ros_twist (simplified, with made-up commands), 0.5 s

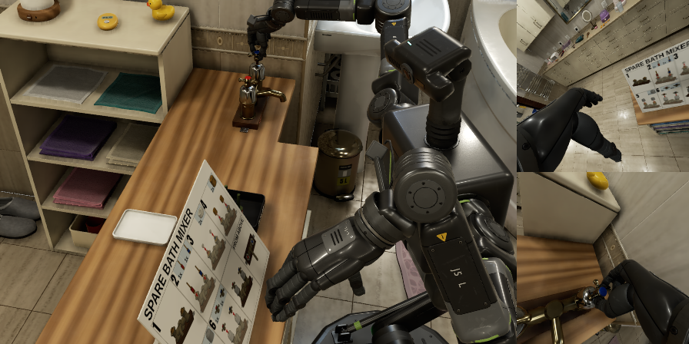R 293 -750 961, 0 0 -100, 45 -89 0, 7, tips 16 31 124, 16 61 125, 7 45 63, -10 43 56, -22 42 51. L 406 393 1215, 0 0 -100, -100 0 0, 96, tips 15 12 123, 21 -106 124, 4 -106 125, -13 -107 122, -28 -104 102. Base. Camera 579 870 1838, -14 -76 -64, -99 16 2

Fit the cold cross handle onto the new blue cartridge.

right_twist: {linear: {x: 0.000, y: 0.001, z: -0.022}, angular: {x: 0.00, y: 0.00, z: 0.00}}
right_gripper: {position: 0.000}
right_thumb: {thumb_x: 0.000, thumb_y: 0.000, thumb_z: 0.000}
right_index: {index_x: 0.000, index_y: 0.000, index_z: 0.000}
right_middle: {middle_x: 0.000, middle_y: 0.000, middle_z: 0.000}
right_ring: {ring_x: 0.000, ring_y: 0.000, ring_z: 0.000}
right_little: {little_x: 0.000, little_y: 0.000, little_z: 0.000}
left_twist: {linear: {x: 0.000, y: 0.000, z: 0.000}, angular: {x: 0.00, y: 0.00, z: 0.00}}
left_gripper: {position: 0.096}
left_thumb: {thumb_x: 0.000, thumb_y: 0.000, thumb_z: 0.000}
left_index: {index_x: 0.000, index_y: 0.000, index_z: 0.000}
left_middle: {middle_x: 0.000, middle_y: 0.000, middle_z: 0.000}
left_ring: {ring_x: 0.000, ring_y: 0.000, ring_z: 0.000}
left_little: {little_x: 0.000, little_y: 0.000, little_z: 0.000}
cmd_vel: {linear: {x: 0.000, y: 0.000}, angular: {z: 0.000}}
